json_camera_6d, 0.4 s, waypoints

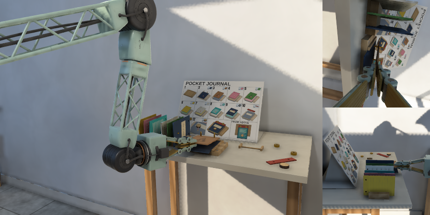R 119 145 1139, 77 -6 64, 1 -99 -10, 3. Base. Camera 423, -4 -98 -19
{"arm": {"position": [0.119, 0.145, 1.139], "rotation": [-0.640, -0.082, 0.764, 0.006, -0.995, -0.102], "gripper": 0.003}, "base": [0.000, 0.000, 0.000]}

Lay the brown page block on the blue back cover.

{"arm": {"position": [0.121, 0.147, 1.140], "rotation": [-0.642, -0.070, 0.764, 0.033, -0.997, -0.064], "gripper": 0.018}, "base": [0.000, 0.000, 0.000]}
